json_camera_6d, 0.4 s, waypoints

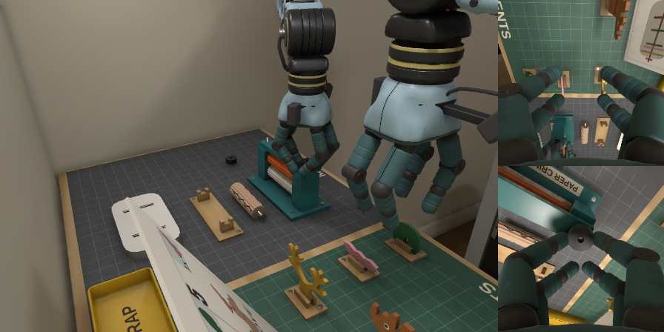R 96 -2 650, 3 89 46, 84 23 -50, 21, tips 18 -19 131, 19 19 131, -19 9 128, -19 -10 128. L 159 37 395, 3 89 46, -89 24 -40, 39, tips 19 28 131, 19 -27 131, -19 -28 131, -19 28 131. Base. Camera 411, -3 -89 -46
{"right": {"position": [0.096, -0.002, 0.650], "rotation": [0.548, -0.404, 0.733, 0.836, 0.229, -0.499], "gripper": 0.021, "thumb": [0.018, -0.019, 0.131], "index": [0.019, 0.019, 0.131], "middle": [-0.019, 0.009, 0.128], "ring": [-0.019, -0.010, 0.128]}, "left": {"position": [0.159, 0.037, 0.395], "rotation": [0.463, 0.396, -0.793, -0.886, 0.240, -0.398], "gripper": 0.039, "thumb": [0.019, 0.028, 0.131], "index": [0.019, -0.027, 0.131], "middle": [-0.019, -0.028, 0.131], "ring": [-0.019, 0.028, 0.131]}, "base": [0.000, 0.000, 0.000]}

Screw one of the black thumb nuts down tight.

{"right": {"position": [0.088, -0.010, 0.667], "rotation": [0.988, 0.037, -0.150, -0.150, 0.461, -0.875], "gripper": 0.006, "thumb": [0.018, -0.010, 0.128], "index": [0.019, 0.005, 0.126], "middle": [-0.019, 0.006, 0.127], "ring": [-0.019, -0.008, 0.128]}, "left": {"position": [0.159, 0.037, 0.395], "rotation": [0.463, 0.394, -0.794, -0.886, 0.239, -0.398], "gripper": 0.039, "thumb": [0.019, 0.028, 0.131], "index": [0.019, -0.028, 0.131], "middle": [-0.019, -0.028, 0.131], "ring": [-0.019, 0.028, 0.131]}, "base": [0.000, 0.000, 0.000]}
